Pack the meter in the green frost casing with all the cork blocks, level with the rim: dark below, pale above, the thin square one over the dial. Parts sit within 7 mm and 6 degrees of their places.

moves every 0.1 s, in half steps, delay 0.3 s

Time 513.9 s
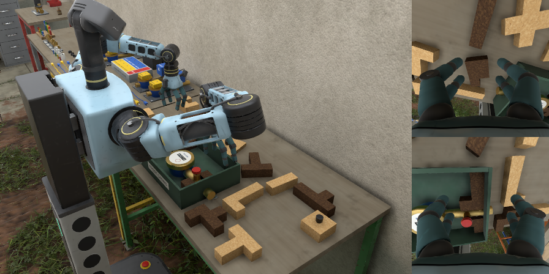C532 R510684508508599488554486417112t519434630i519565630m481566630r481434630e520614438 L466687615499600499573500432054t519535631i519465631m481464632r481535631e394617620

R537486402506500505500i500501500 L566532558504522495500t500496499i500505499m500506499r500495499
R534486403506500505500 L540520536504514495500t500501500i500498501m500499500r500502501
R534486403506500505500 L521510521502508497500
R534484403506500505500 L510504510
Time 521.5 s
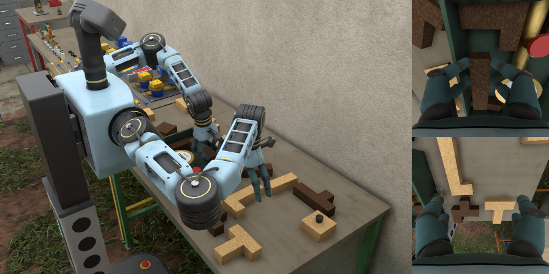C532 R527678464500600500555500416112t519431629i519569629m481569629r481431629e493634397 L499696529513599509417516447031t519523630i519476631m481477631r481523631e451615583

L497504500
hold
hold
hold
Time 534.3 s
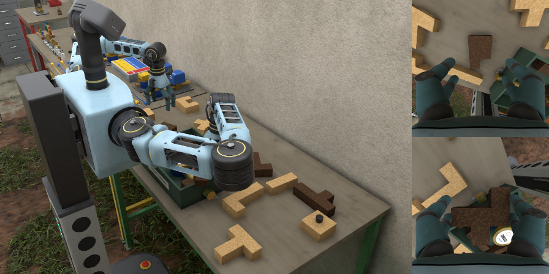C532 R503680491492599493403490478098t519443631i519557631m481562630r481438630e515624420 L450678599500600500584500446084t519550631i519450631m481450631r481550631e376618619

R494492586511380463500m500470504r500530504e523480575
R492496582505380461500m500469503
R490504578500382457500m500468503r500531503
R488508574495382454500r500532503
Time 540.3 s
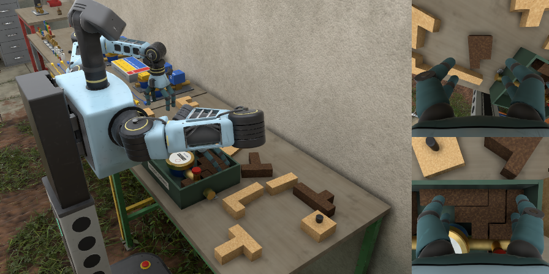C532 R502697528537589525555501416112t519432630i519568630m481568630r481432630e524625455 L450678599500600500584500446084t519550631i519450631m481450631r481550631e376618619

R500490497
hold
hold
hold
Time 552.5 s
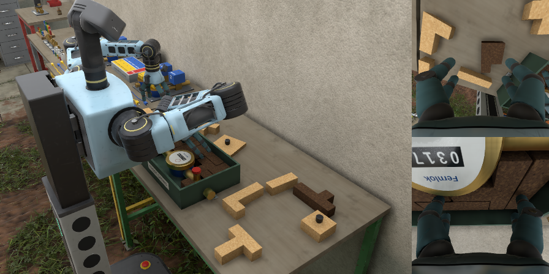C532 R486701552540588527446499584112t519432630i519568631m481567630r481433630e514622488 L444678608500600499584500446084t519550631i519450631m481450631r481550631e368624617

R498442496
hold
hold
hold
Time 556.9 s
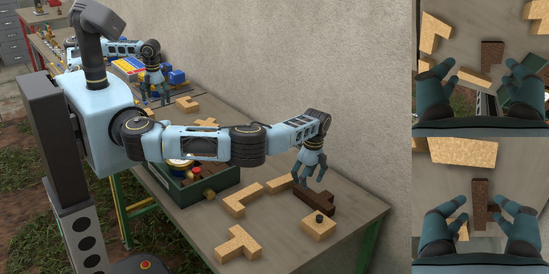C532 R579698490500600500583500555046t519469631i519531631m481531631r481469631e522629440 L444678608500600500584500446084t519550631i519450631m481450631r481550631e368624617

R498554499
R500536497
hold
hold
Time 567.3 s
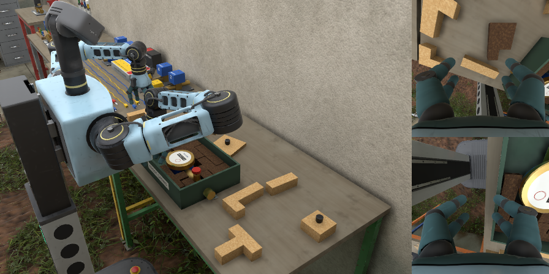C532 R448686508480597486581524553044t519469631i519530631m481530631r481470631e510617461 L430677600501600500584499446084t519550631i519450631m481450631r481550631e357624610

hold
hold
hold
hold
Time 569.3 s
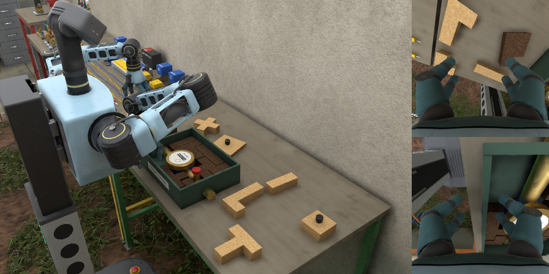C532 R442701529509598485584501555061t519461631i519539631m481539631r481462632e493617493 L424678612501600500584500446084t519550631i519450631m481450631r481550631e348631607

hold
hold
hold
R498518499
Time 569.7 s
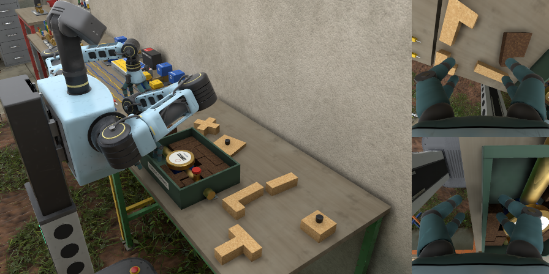C532 R442701529510598485584500554061t519461631i519539631m481539631r481462632e492618493 L424678612501600500584499446084t519550631i519450631m481450631r481550631e348631607

R501534498502500501500
R507534490
R512520481
R510506480
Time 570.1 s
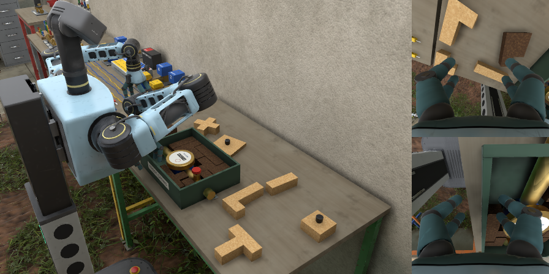C532 R442704529510598485584500554061t519461631i519539631m481539631r481462632e492619494 L424678612501600500584499446084t519550631i519450631m481450631r481550631e348631607

R505494486e502488494 L500498497
R501462496
R497426500
R497398500
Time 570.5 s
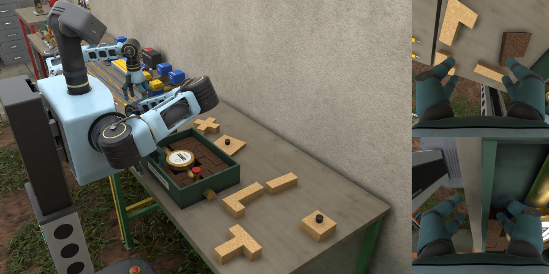C532 R444706527509599486584500555061t519461631i519539631m481539631r481462632e494620493 L424678612501600500584500446084t519550631i519450631m481450631r481550631e348631607

R498396499
R500424497
R500458497
hold
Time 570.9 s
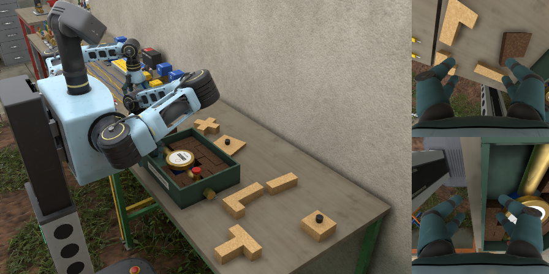C532 R444695527509599486584500554061t519461631i519539631m481539631r481462632e494614490 L424678612501600500584499446084t519550631i519450631m481450631r481550631e348631607

hold
hold
hold
R525496474 L521514486
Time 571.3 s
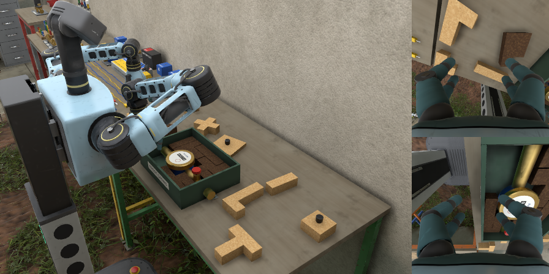C532 R444687527509599486584500554061t519461631i519539631m481539631r481462632e495610488 L424678612501600500584499446084t519550631i519450631m481450631r481550631e348631607

R551492451503500502500 L544532473
R584488423505500504500 L573554458
R605486406506500505500 L591568447
R616484398508500503500e559494328 L597574443
R622484397506500502500e544500312 L593572445
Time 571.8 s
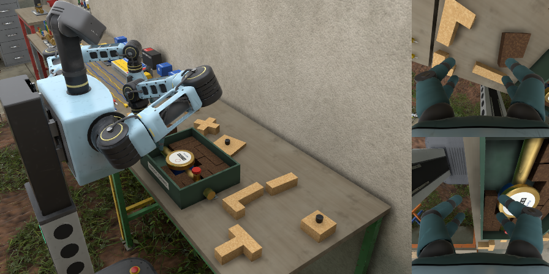C532 R448686523509599487584500555061t519461631i519539631m481539631r481462632e500609479 L428681610500600500584500446084t519550631i519450631m481450631r481550631e354627609

R627482406506500502500e522510310 L573556455
R631484414505500504500 L552540469
R633484415505500504500 L530524480
R629484407503500502500 L517512488
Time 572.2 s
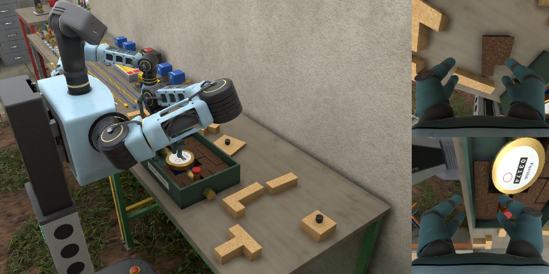C532 R468684507506599491584500555061t519461631i519539631m481539631r481462632e509609449 L444693602499600500584501446084t519550631i519450631m481449631r481550631e372621613

R619484395503500502500 L508506493
R609484382504500501500
R599484371506500502500
R590484370506500502500
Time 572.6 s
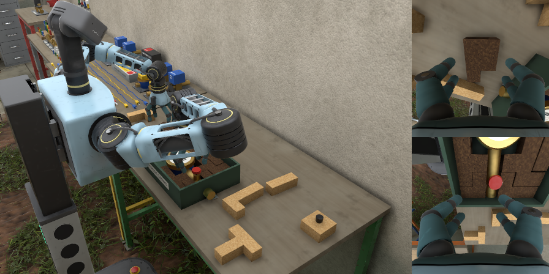C532 R489681493503600495584500555061t519461631i519539631m481539631r481462632e505617419 L449698598500600500584500446084t519550631i519450631m481449631r481550631e377621614

R580486385503502502500
R569488410502500501500
R547492445
R525496474
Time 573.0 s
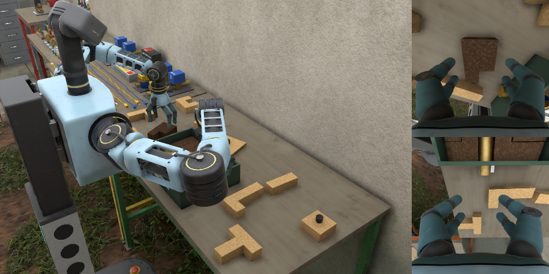C532 R506679473501600500584500555061t519461631i519539631m481539631r481462632e491628396 L450698598501600500584500446084t519550631i519450631m481449631r481550631e377621614

hold
hold
hold
hold
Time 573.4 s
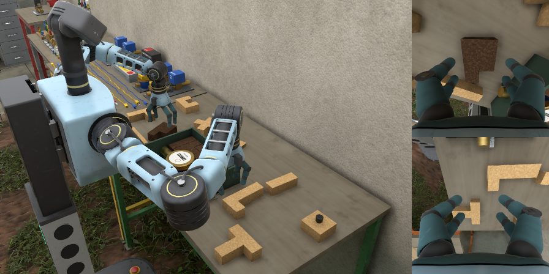C532 R514678464500600500584500555061t519461631i519539631m481539631r481462632e487631393 L450698598500600500584500446084t519550631i519450631m481449631r481550631e378621614

hold
hold
R499498502 L497500500
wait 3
L496522502
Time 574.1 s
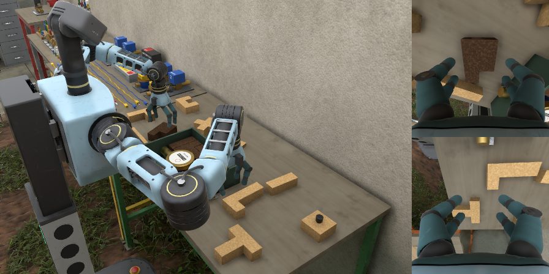C532 R514678464500600500584500555061t519461631i519539631m481539631r481462632e487631393 L450698598500600500584500446084t519550631i519450631m481449631r481550631e378621614

L496546505500500503500
L496560505
L496554502
L497536500e509520502
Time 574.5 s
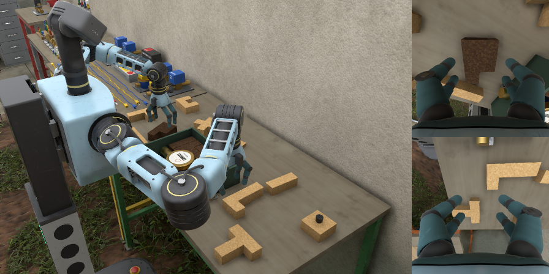C532 R514678464500600500584500555061t519461631i519539631m481539631r481462632e487630393 L449701599500600500584500446084t519550631i519450631m481449631r481550631e378622614

hold
hold
hold
hold
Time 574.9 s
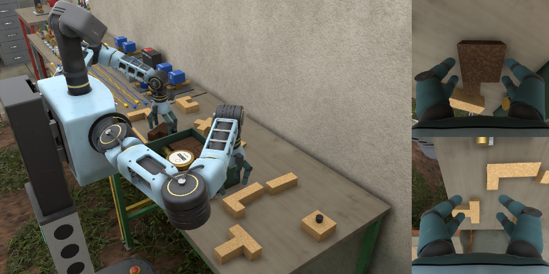C532 R514678464500600500584500555061t519461631i519539631m481539631r481462632e487630393 L449708599499600500584501446084t519550631i519450631m481449631r481550631e380624614

Lt500494500i500505500m500504500r500495500
hold
Li500505500m500504500r500495500
Lt500495500i500505500m500504500r500495500
Li500505500m500504500r500496500
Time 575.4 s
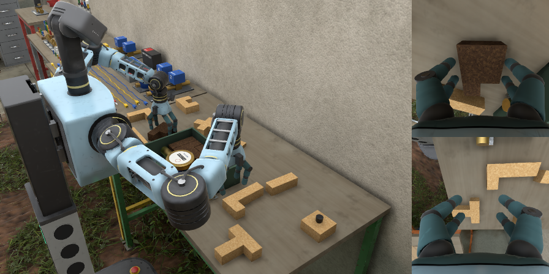C532 R514678464500600500584500555061t519461631i519539631m481539631r481462632e487631393 L449708599499600500584501446078t519546631i519452631m481452631r481547631e380625614

Lt500499500i500501500m500504500
Lt500495500i500507500m500506500r500494500
Lt500485499i500522498m500521498r500479498
Lt500476497i500535494m500533495r500466494
Lt500479497i500533495m500531495r500469494
Lt500484499i500526498m500524498r500476497
Lt500489499i500519499m500518499r500483498
Lt500492500i500514500m500513500r500488500
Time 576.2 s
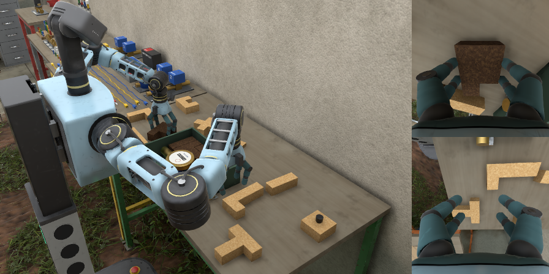C532 R514678464500600500584500555061t519461631i519539631m481539631r481462632e487631393 L449708599499600500584501446069t519541631i519456631m481456631r481541631e380625614

Lt500494500i500511500m500510500r500492500
Lt500495500i500509500m500508500r500493500
Li500510500m500509500r500492500
L498492499t500492500i500515500m500513500r500488500
L497462498t500491500m500514500r500487500
L499428489500494500500i500516499r500486499
L500402454496474505500t500490500
L502394416493450512500t500489499i500517499m500515499r500484498
L503400381493430520500e556450490
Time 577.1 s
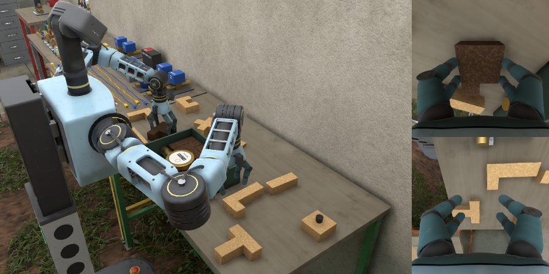C532 R514678464500600500584500555061t519461631i519539631m481539631r481462632e487631393 L449705599499600500585501447070t519542631i519456631m481456631r481542631e378624614

R498500499 L505412362493418522500r500485499e572446485
L504434347495412526500t500491499i500516499m500514499r500486499e590446478
L503454338497406530500t500492500i500514500m500513500r500488500e600452471
L504468334500404533500i500513500m500511500r500489500e614458459
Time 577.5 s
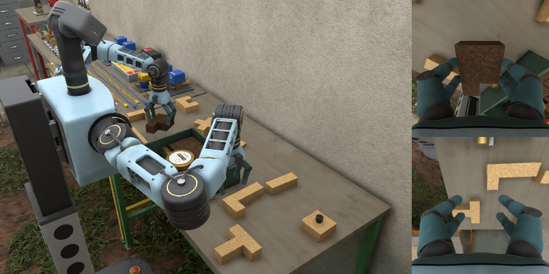C532 R514677464500600500584500555061t519461631i519539631m481539631r481462632e487630393 L450689585494600496596505472069t519542631i519456631m481456631r481542631e384617613

L502478340502406534500t500493500i500512500m500510500r500490500e609462453
L503494368502424527500t500492500i500513500m500511500r500489500
L500510404501446521500t500491500i500515499m500513500r500487499
L499516446499470512500m500514500r500486499
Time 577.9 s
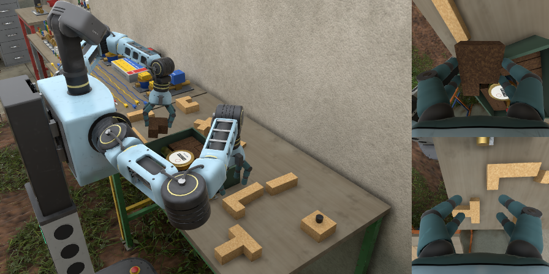C532 R514678464500600500584500555061t519461631i519539631m481539631r481462632e487630393 L450681563483598490597518517070t519542631i519456631m481456631r481542631e397611609

L498516476t500490500i500516499
hold
L496506499500498500500i500515499
hold
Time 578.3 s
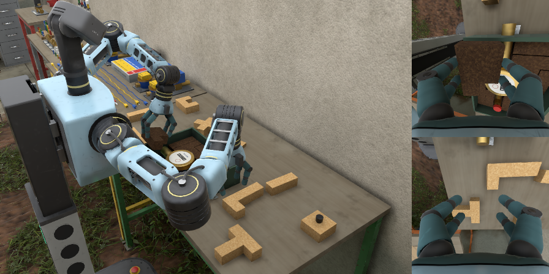C532 R514678464500600500584500555061t519461631i519539631m481539631r481462632e487630393 L451682544474595484581530551070t519542631i519456631m481456631r481542631e411608602

hold
hold
L499520502497500500500
L499542502
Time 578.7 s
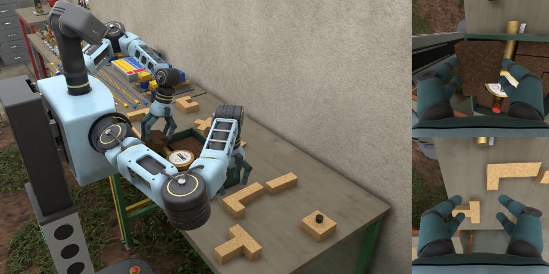C532 R514678464500600500584500555061t519461631i519539631m481539631r481462632e487630393 L451683543474595483580531552070t519542631i519456631m481456631r481542631e411608602

L499562502
L499566502
L499560502500500500500
L499548502
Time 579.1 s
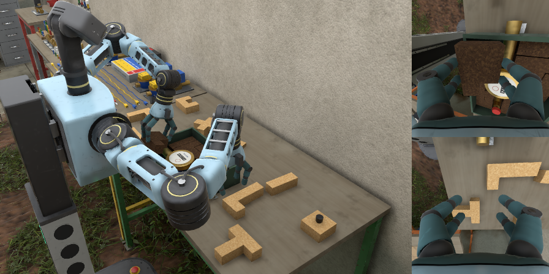C532 R514678464500600500584500555061t519461631i519539631m481539631r481462632e487630393 L451687543474595482580532551070t519542631i519456631m481456631r481542631e412611603

L497532500
hold
L497504500
hold
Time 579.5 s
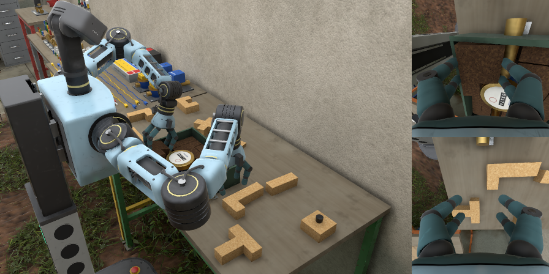C532 R514678464500600500584500555061t519461631i519539631m481539631r481462632e487630393 L451696544473595482580532551070t519542631i519456631m481456631r481542631e415614602

hold
Lt500495500i500508500m500507500r500493500
Lt500499500i500499500m500499500r500499500
Lt500502500i500498500m500498500r500502500
Lt500504500i500496500m500496500r500504500
Lt500508500i500495500m500495500r500507500
Lm500495500
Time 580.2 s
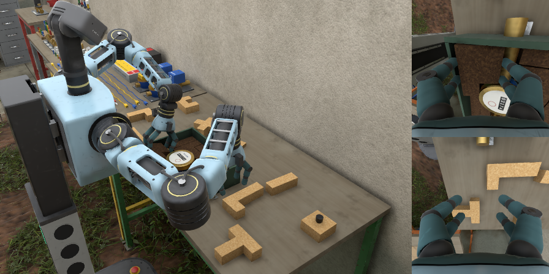C532 R514678464500600500584500555061t519461631i519539631m481539631r481462632e487630393 L451698544474595482580532551072t519542631i519454631m481454631r481543631e415615602

Lt500504500i500498500m500498500
hold
Li500501500
hold
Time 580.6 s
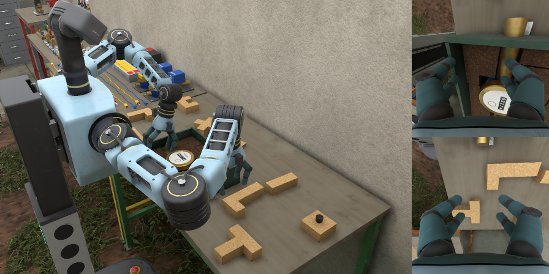C532 R514678464500600500584500555061t519461631i519539631m481539631r481462632e487630393 L451698544474595482580532551083t519550631i519450631m481450631r481549631e415615602

hold
L497472500
L497446500
L497424500
L497426500
L497446500
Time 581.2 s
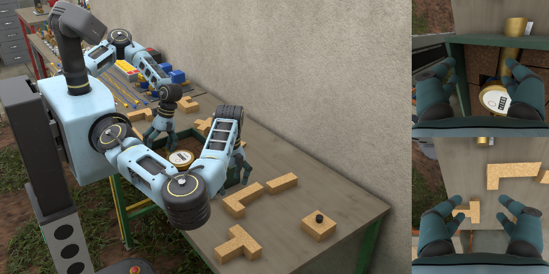C532 R514678464500600500584500555061t519461631i519539631m481539631r481462632e487630393 L451697544474595482580532551083t519550631i519450631m481450631r481550631e415615602

hold
hold
hold
hold
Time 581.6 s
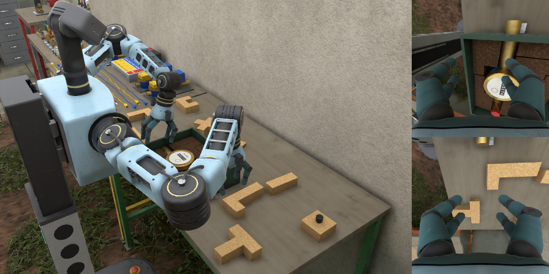C532 R514678464500600500584500555061t519461631i519539631m481539631r481462632e487630393 L451685544474595482580531551083t519550631i519450631m481450631r481550631e412610603

hold
hold
R511502499500530500500t500512500i500488500m500488500r500511500 L503496535499510494500t500512500i500488500m500488500r500512500
R526506495500560500500 L507494573497522490500t500519498i500480498m500481498r500520498
R542510492500594500500t500512500i500488500m500488500r500512500 L513492618497536485500t500517498e438508531
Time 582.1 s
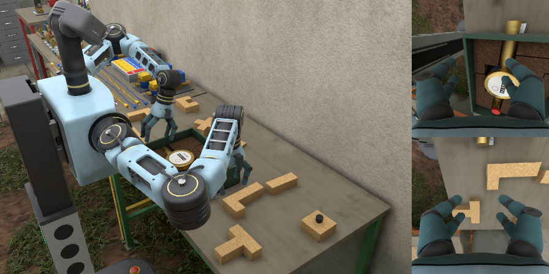C532 R514678464500600500584500555061t519461631i519539631m481539631r481462632e487630393 L451684544474595482580532551083t519550631i519450631m481450631r481550631e411610603

R550512491500614500500t500504499i500494499m500494499r500506499 L515492645498544483500
R555514487500626500500t500515495i500478493m500478493r500523492 L517490659499548482500
R558514487501630498500t500504499i500494499m500494499r500507498 L517488665500550480500
R558514487500632497500t500514496i500481494m500480494r500521493 L516488666502550481500
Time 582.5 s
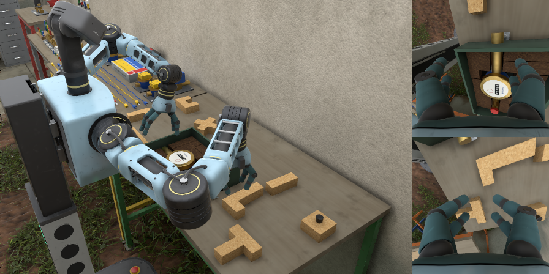C532 R519679463500600500597500523038t519473631i519528631m481528631r481472632e488630394 L453683556477596484587528540112t519568630i519433630m481434630r481567630e406611606

R558514487500632497500t500495502i500507503m500507503r500493503 L516488666502552481500
R558514487498632499500t500495502e518488516 L516490666503552482500e474514508
R561514486500632497500e517486518 L518490667503552482500e475510506
R561512486500634497500 L518488667506552482500
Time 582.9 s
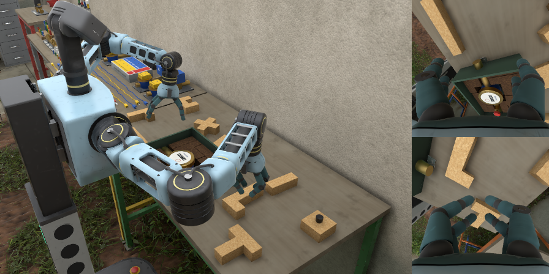C532 R530682461500600500582500442012t519485628i519512627m481512628r481489627e490629396 L457681587485598489598516510112t519569629i519431629m481431630r481569629e392615611

R559514485500634497500 L518488667506552482500
R558514487501632498500 L518488667508554483500
R558514487501632498500 L517488665509552485500
R560514488498632499500 L515490645510546487500
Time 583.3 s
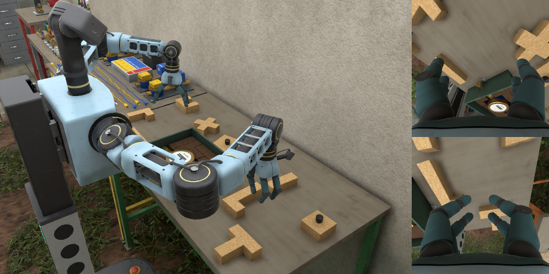C532 R539684459500600500528500404029t519477631i519522631m481523631r481478631e492628398 L460680611491599493598508484112t519569629i519431629m481431630r481569629e389616612

R560514488498632499500 L511492620509538489500
R558514487498632499500e524490531 L507494576506524492500
R559514485500632497500e524486534 L504496538
R559514485500632497500 L501496511504504498500
